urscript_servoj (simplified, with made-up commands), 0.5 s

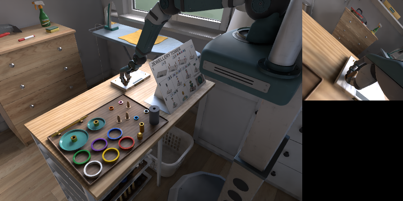R joints -2 91 62 -12 1, 711 42 871, 3 1 -100, 100 3 3, 3, tips 15 39 123, 25 58 125, 6 56 125. Torso joints 936. Base. Camera -140 668 1534, 56 -56 -61, -71 -71 0
servoj([-0.0401, 1.5952, 1.0775, -0.2118, 0.0106])
rq_move(247)
set_thumb([0.015, 0.039, 0.123])
set_index([0.025, 0.058, 0.125])
set_middle([0.006, 0.056, 0.125])
set_torso([0.936])
set_base([0.000, 0.000, 0.0000])

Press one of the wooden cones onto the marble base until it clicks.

servoj([-0.0411, 1.5538, 1.1239, -0.2161, 0.0107])
rq_move(255)
set_thumb([0.016, 0.054, 0.117])
set_index([0.022, 0.048, 0.121])
set_middle([0.006, 0.048, 0.120])
set_base([0.000, 0.000, 0.0002])
